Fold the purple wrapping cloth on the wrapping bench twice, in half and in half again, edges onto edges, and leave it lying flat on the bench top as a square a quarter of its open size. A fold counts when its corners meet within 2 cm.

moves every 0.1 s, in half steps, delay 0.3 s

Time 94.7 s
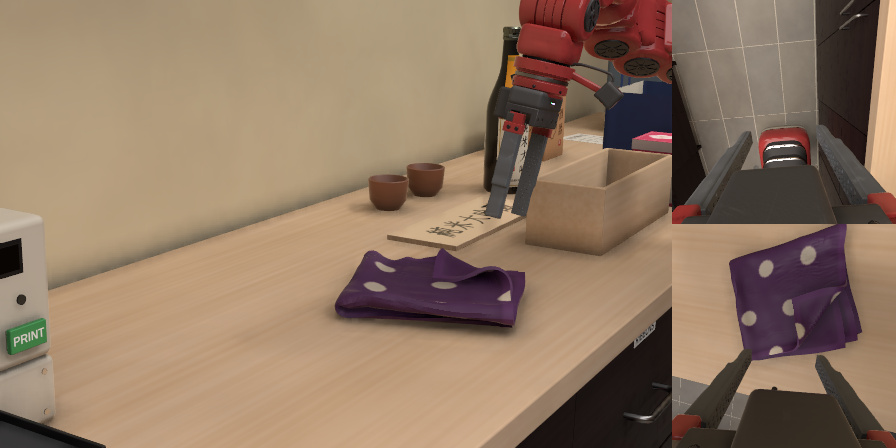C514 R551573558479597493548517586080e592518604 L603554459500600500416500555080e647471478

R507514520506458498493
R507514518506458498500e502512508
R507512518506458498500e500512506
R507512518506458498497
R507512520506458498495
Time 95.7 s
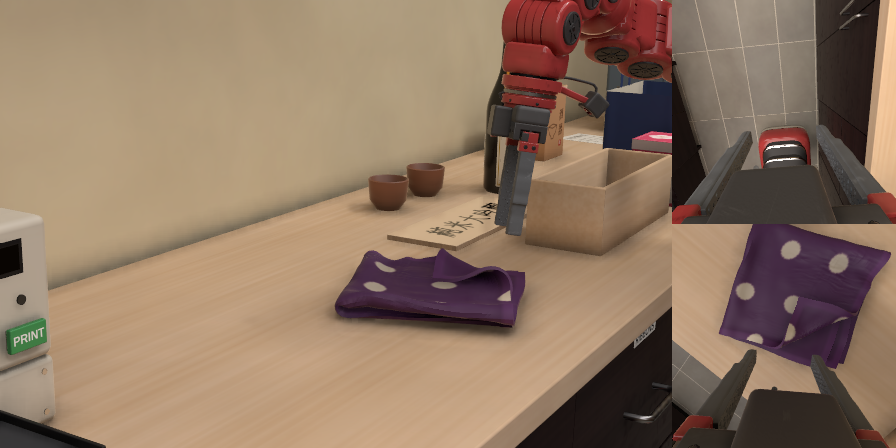C514 R553579565488599490493509599065e593520609 L603554459500600500416500555080e647471478

R507512518506458500495
R507512518506456500500
R509514520508458498500
R509514520508458498500
R509514520508458498495
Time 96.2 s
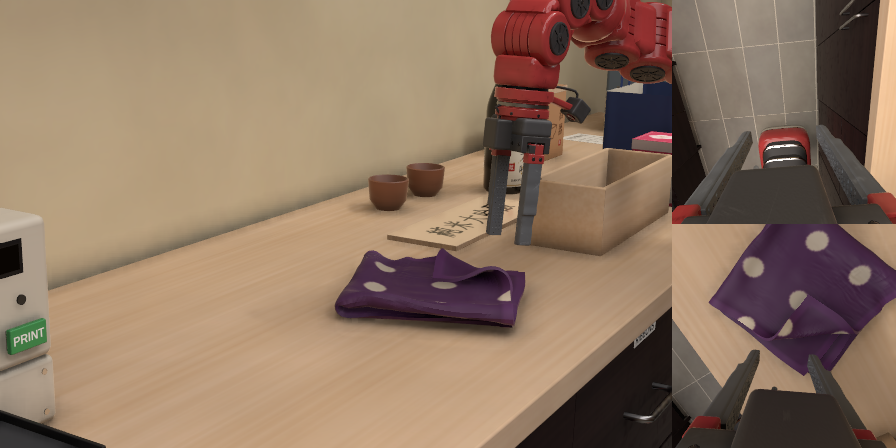C514 R554583569493599491460505591060e594522610 L603554459500600500416500555080e647471478

R507514520506458498500
R507514520506458498500
R507514518506458498500
R507514518506456498495e500516492
R507514518506456498500
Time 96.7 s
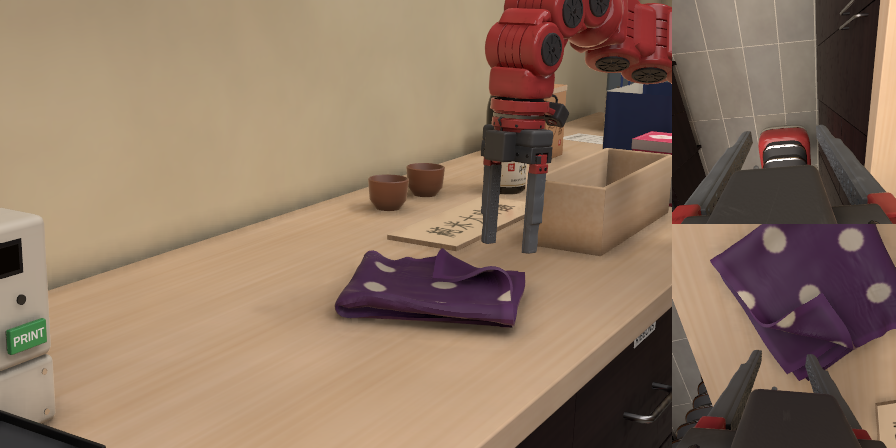C514 R555587574497600495432502573055e594523611 L603554459500600500416500555080e647471478

R507512518506460498500
R507508512506472500500
hold
hold
hold
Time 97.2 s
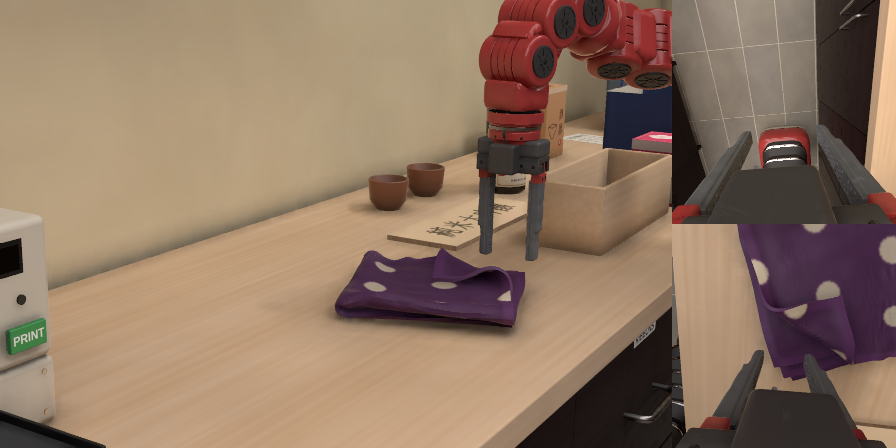C514 R556591577500600499412501547050e594525610 L603554459500600500416500555080e647471478

R504502500502490508500e512510499
R508508500505478514500e524520501
R510512498507468520500e536520504
R508514498507468520500e536522502
R506520498505474516500e532526498
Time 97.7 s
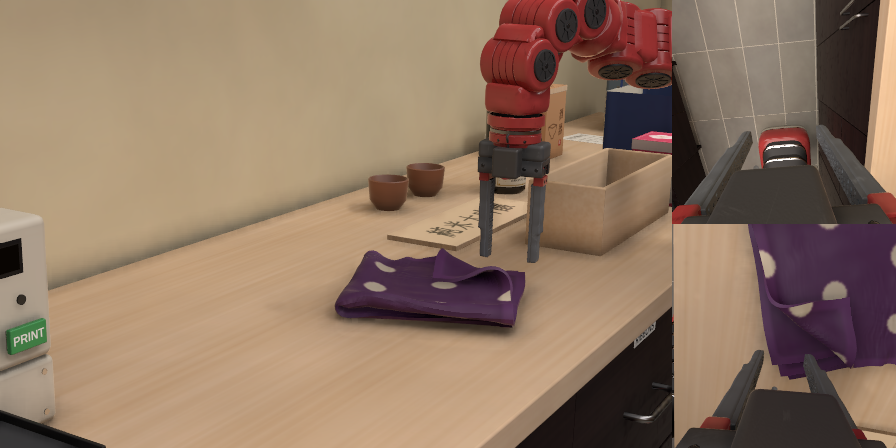C514 R557592578498600501409498541050e596526610 L603554459500600500416500555080e647471478

R506528500502484510500
R502522500
R500514500
R494504502500500502500
R490500504
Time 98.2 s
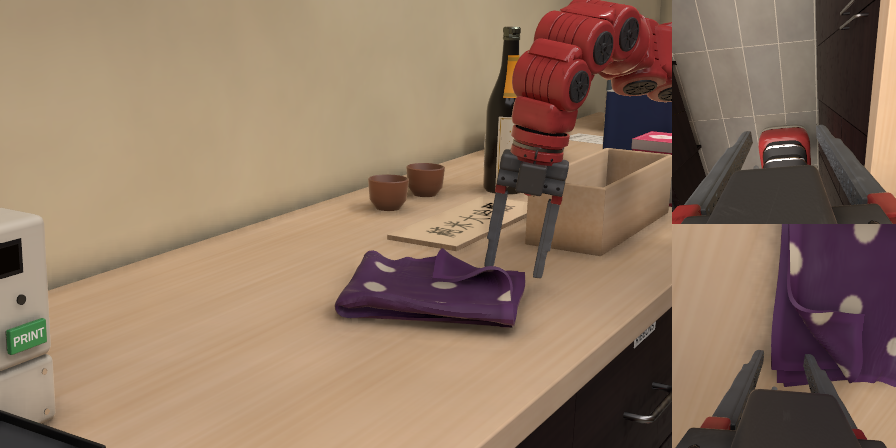C514 R558597577486599503403485522050e603531610 L603554459500600500416500555080e647471478

R490496504
R494496502
R496494500
R496492500
R494490500
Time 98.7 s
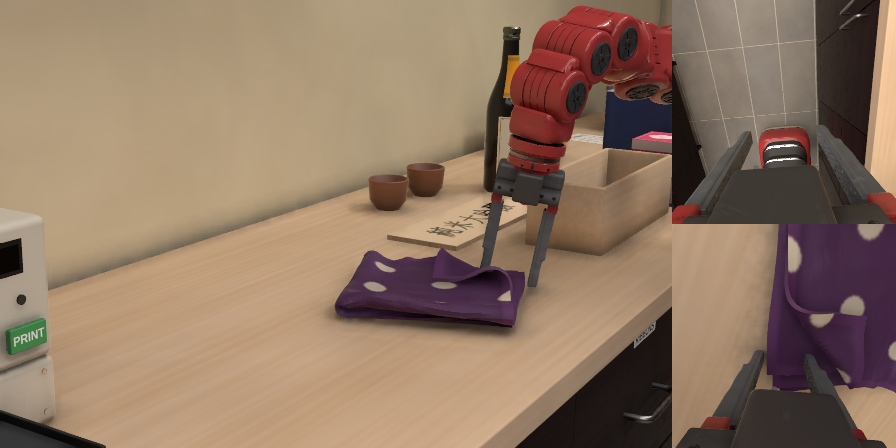C514 R556598578485599503404484521050e602531610 L603554459500600500416500555080e647471478

R494488502
R490490502
R488492505
R486496503
R486496505
